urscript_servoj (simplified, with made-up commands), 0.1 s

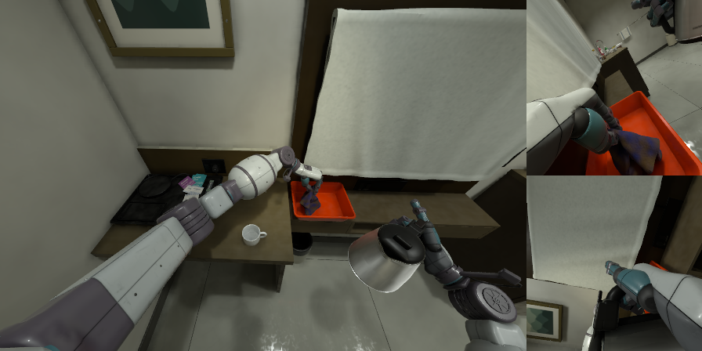R joints -6 25 27 116 124 -43 27, 508 -373 1013, 34 89 32, 94 -28 -21, 0, tips 83 118 99, 31 46 76, 7 56 74. L joints 76 5 -59 59 84 -57 -54, 791 -217 838, 2 -21 -98, -8 97 -21, 0, tips 20 -55 151, 33 -68 156, 5 -66 157. Torso joints 496. Base. Head 2 42. Camera 189 2 1470, 74 3 -67, 4 -100 0
right: servoj([-0.0977, 0.4374, 0.4673, 2.0316, 2.1670, -0.7459, 0.4655])
right: rq_move(255)
right: set_thumb([0.083, 0.118, 0.099])
right: set_index([0.031, 0.046, 0.076])
right: set_middle([0.007, 0.056, 0.074])
left: servoj([1.3226, 0.0927, -1.0243, 1.0217, 1.4720, -0.9992, -0.9377])
left: rq_move(255)
left: set_thumb([0.020, -0.055, 0.151])
left: set_index([0.033, -0.068, 0.156])
left: set_middle([0.005, -0.066, 0.157])
set_torso([0.496])
set_base([0.000, 0.000, 0.0000])
set_head([0.0360, 0.7324])

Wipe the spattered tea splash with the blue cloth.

right: servoj([-0.1118, 0.4583, 0.4641, 2.0495, 2.1555, -0.7215, 0.5035])
right: set_index([0.032, 0.049, 0.073])
right: set_middle([0.007, 0.058, 0.070])
left: servoj([1.3145, 0.1787, -0.9727, 1.1337, 1.5301, -1.0231, -0.9229])
left: set_thumb([0.024, -0.076, 0.142])
left: set_index([0.029, -0.043, 0.146])
left: set_middle([0.007, -0.053, 0.150])
set_base([0.000, 0.000, 0.0002])
